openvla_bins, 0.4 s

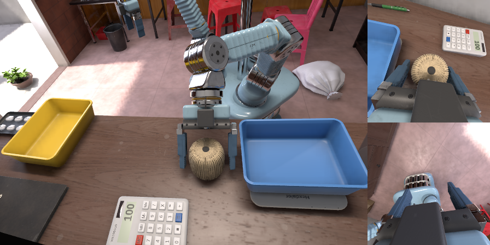R -206 -396 966, 13 67 73, -58 -54 61, 94. L 50 85 485, 2 100 6, -99 1 15, 94. Camera 447, -13 -68 -73

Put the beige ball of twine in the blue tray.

128 128 128 128 128 128 255 128 128 128 128 128 128 97
